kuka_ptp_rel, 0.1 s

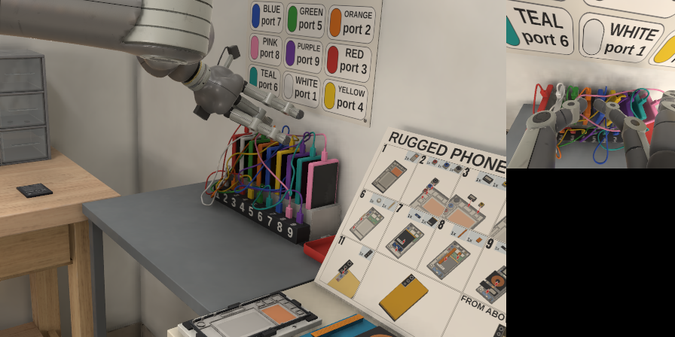R joints 61 94 78 110 50 -83 17, 766 -140 211, 75 -32 -57, -35 -94 8, 10, tips 0 -18 176, 30 122 159, 0 15 178, -30 125 157. Torso joints 913. Base. Camera -263 -810 473, 80 53 -29, 56 -83 4

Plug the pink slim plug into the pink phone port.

PTP_REL {A1 -0.44, A2 0.58, A3 0.49, A4 -1.21, A5 -0.19, A6 0.43, A7 -1.01}
GRIP(8.4)
